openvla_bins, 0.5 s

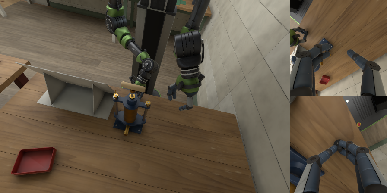R -49 7 897, -14 60 79, 64 -55 53, 2, tips 0 -11 146, 12 9 147, -12 8 147. L 133 24 578, -15 60 79, 48 74 -47, 43, tips 0 30 146, 12 -30 147, -12 -29 147. Base. Camera 742, 14 -60 -79

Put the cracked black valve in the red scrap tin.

127 103 83 128 129 129 0 128 128 128 128 127 128 128 127 128 128 128 128 128 128 128 87 128 128 128 128 128 128 128 128 128 128 128 128
